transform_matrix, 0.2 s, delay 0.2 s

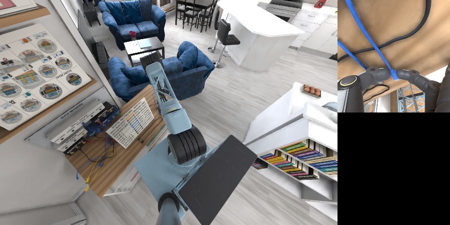R 573 -258 826, -35 23 -91, -65 -75 6, 12, tips 0 -19 157, 30 124 157, 0 16 160, -30 121 160. Base. Camera -7 158 1899, 41 -35 -84, -65 -76 0
matrix: 0.673 -0.653 -0.346 0.573 -0.614 -0.755 0.231 -0.258 -0.412 0.057 -0.909 0.826; gripper: 0.012; thumb: 0.000 -0.019 0.157; index: 0.030 0.124 0.157; middle: 0.000 0.016 0.160; ring: -0.030 0.121 0.160
base: 0.000 0.000 0.000

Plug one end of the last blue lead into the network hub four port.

matrix: 0.672 -0.653 -0.349 0.572 -0.613 -0.755 0.232 -0.258 -0.415 0.058 -0.908 0.824; gripper: 0.000; thumb: 0.000 -0.007 0.152; index: 0.030 0.120 0.161; middle: 0.000 -0.004 0.149; ring: -0.030 0.120 0.161
